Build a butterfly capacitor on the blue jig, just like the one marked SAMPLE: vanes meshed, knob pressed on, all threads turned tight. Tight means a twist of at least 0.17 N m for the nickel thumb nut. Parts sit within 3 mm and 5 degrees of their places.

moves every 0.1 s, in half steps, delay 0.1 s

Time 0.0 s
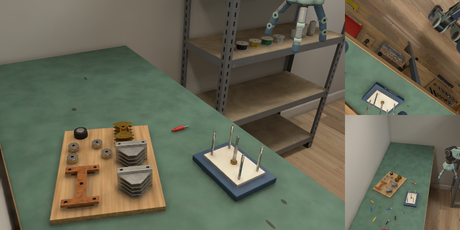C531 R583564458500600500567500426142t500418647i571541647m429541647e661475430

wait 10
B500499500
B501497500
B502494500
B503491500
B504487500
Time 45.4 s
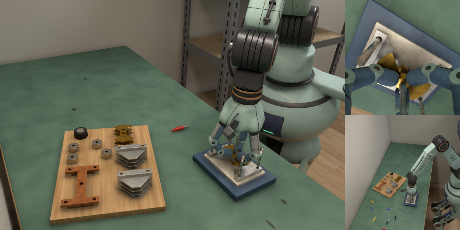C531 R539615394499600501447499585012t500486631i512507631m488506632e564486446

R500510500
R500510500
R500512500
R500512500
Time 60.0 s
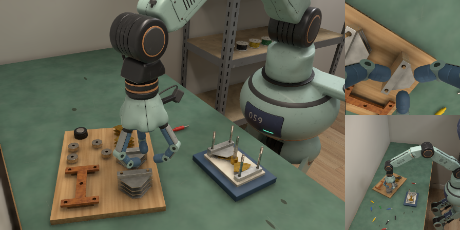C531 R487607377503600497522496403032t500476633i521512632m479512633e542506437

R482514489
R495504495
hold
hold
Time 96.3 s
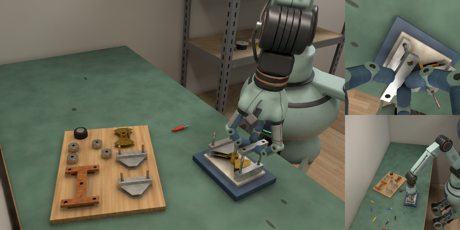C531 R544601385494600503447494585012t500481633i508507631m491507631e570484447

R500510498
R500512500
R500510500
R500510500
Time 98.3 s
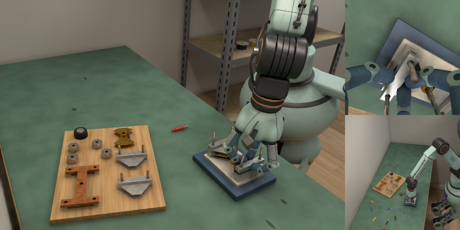C531 R544613385493600503447494585011t500481633i508507631m491507631e567488441

R500508500
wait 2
R500500500t500502499i499497499m501498499
Rt500501500i500499500m500499500
R500498500t500498500i502501500m498501500
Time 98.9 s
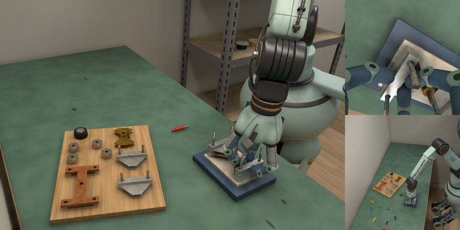C531 R544614385493600503447494585011t500481633i508507631m491507631e567489440

R500494500t500496500i504502500m496502500
R500480500t500492500i510505500m490505500
R500462500i510505501m490504501
R500440502t500499500i508503501
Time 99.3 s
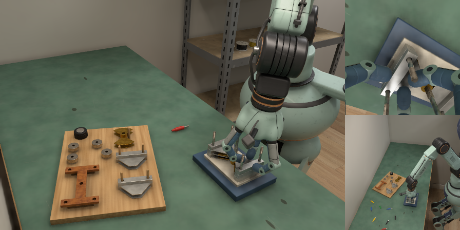C531 R544611385493600503447494585024t500475633i514510631m486510631e568488442

R498428502500498500500m496501501
R489438504500486500500t500503500
R476460511502470500500
R451482521502442498500
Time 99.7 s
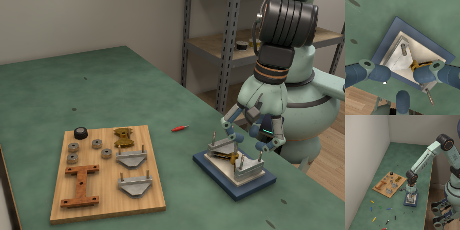C531 R543598386493600502441494580031t500476633i520512632m480512632e570483449

R426494530500414498500
R406500540500400498500
R395500546502394498500
R393500547502392498500
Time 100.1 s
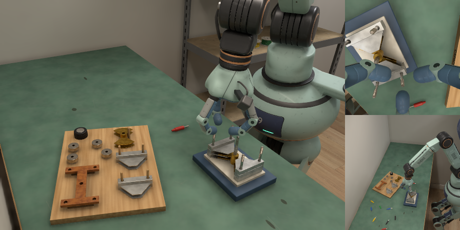C531 R526596393495600498405495529031t500476633i520512632m480512632e567482454

R388502545502390498500
R388502545502392500500
R392504545502392502500
R392516545504392501500
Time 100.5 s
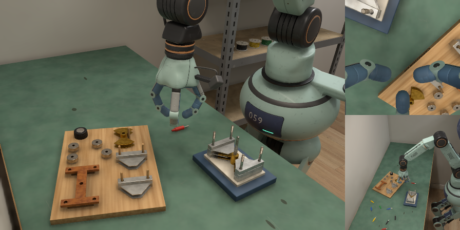C531 R501597404499600496414497449031t500476633i520512632m480512632e557485455

R394532544504394501500
R400548541503396504500
R415556534503404504500
R440548526503424504500
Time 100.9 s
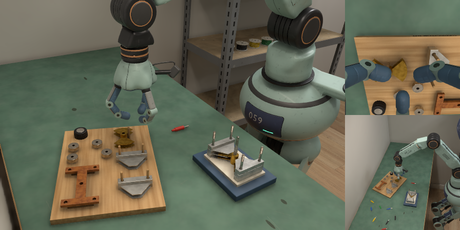C531 R479604414501600498476499403031t500476633i520512632m480512632e543493454

R464532515501450504500
R485516507500474502500
R496506501
hold
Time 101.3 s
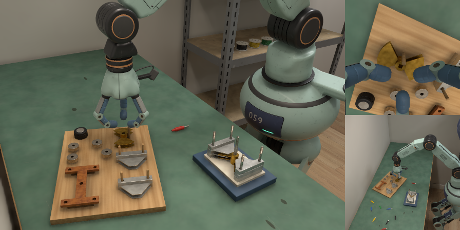C531 R472610417501600499508499400031t500476633i520512632m480512632e536500453

hold
R500508500
R498518500502502502500
R500532500
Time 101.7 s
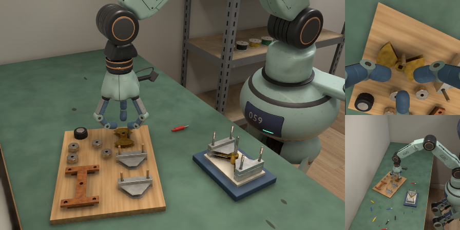C531 R472612417500600500507500400031t500476633i520512632m480512632e535500453

R500538498
R500534500
R500524500
hold
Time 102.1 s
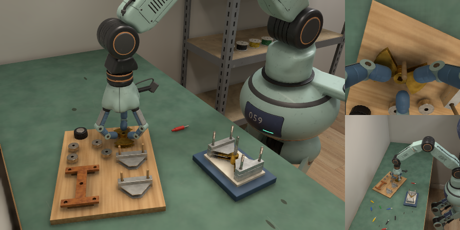C531 R472619417500600501507501400031t500476633i520512632m480512632e533504451

R500502500
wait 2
Rt500505500i496497501m504498501
R500502500
Rt500505500i496497500m504497500
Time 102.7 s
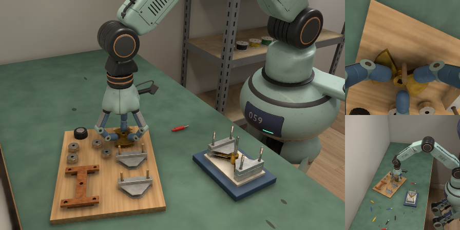C531 R472620417500600501507501400030t500477633i519512632m480512632e533504451

Rt500504500i496497500m505497500
Ri496497500m505497500
Rt500498500i496497500
Ri495497500m505497500
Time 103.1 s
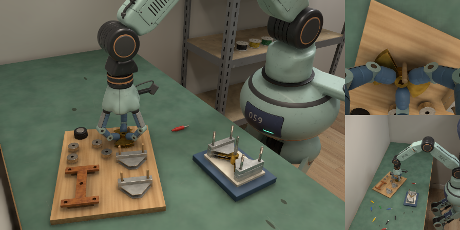C531 R472620417500600501507501400017t500483633i514508633m486508633e533504451

Ri500500499m505497500
Ri501501500m506497499
Rt500505498i494498496m506498495
Rt500509496i489494493m509496492
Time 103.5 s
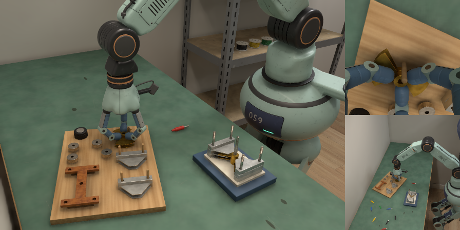C531 R472620417500600501507501400015t500480633i513507633m489505634e533504451

Rt500509496i489494493m509496492
R500498500t500507496
R500484500i489493493
R502464500i489493492
